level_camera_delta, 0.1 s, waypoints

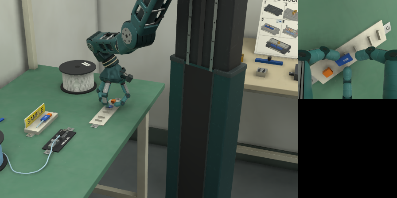R -135 800 1540, -11 94 -33, -96 -19 -21, 35, tips 0 -26 137, 22 13 136, -22 13 137. Base. Camera 1618, 1 45 90, 100 -2 0

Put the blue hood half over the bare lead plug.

R499504500500499500501t500499500i500501500m500500500 B500500500
